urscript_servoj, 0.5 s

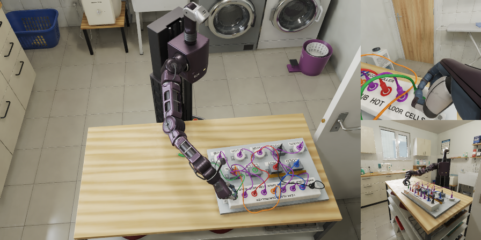R joints 62 44 -31 46 69 -48 34, 696 -393 91, 43 56 -70, 80 -60 1, 0, tips 15 30 91, 16 43 91, 6 38 53, -8 35 47, -18 35 43. Torso joints 633. Base. Camera 984 -978 1427, -44 42 -79, 71 70 -3
servoj([1.0834, 0.7628, -0.5471, 0.8085, 1.2079, -0.8357, 0.5917])
rq_move(255)
set_thumb([0.015, 0.030, 0.091])
set_index([0.016, 0.043, 0.091])
set_middle([0.006, 0.038, 0.053])
set_ring([-0.008, 0.035, 0.047])
set_little([-0.018, 0.035, 0.043])
set_torso([0.633])
set_base([0.000, 0.000, 0.0000])

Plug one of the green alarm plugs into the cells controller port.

servoj([1.0895, 0.7586, -0.5511, 0.8072, 1.1987, -0.8401, 0.5989])
rq_move(226)
set_thumb([0.014, 0.022, 0.091])
set_index([0.014, 0.055, 0.091])
set_middle([0.006, 0.037, 0.057])
set_ring([-0.008, 0.035, 0.050])
set_little([-0.018, 0.035, 0.045])
set_base([0.000, 0.000, 0.0004])
